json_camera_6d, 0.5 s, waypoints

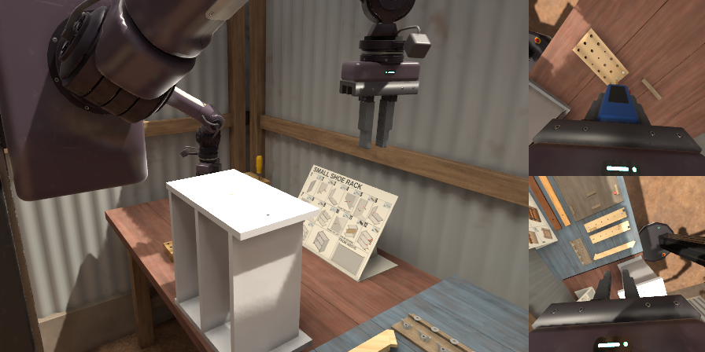R 175 -58 629, -1 95 31, -95 9 -31, 20. L -201 62 1416, -3 95 31, 26 -29 92, 42. Base. Camera 711, 1 -95 -31
{"right": {"position": [0.175, -0.058, 0.629], "rotation": [0.320, 0.301, -0.898, -0.947, 0.094, -0.307], "gripper": 0.020}, "left": {"position": [-0.201, 0.062, 1.416], "rotation": [-0.965, -0.109, 0.239, 0.261, -0.290, 0.921], "gripper": 0.042}, "base": [0.000, 0.000, 0.000]}

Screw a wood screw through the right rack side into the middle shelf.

{"right": {"position": [0.175, -0.058, 0.629], "rotation": [0.320, 0.302, -0.898, -0.947, 0.093, -0.307], "gripper": 0.020}, "left": {"position": [-0.204, 0.078, 1.419], "rotation": [-0.972, -0.095, 0.217, 0.236, -0.308, 0.922], "gripper": 0.032}, "base": [0.000, 0.000, 0.000]}
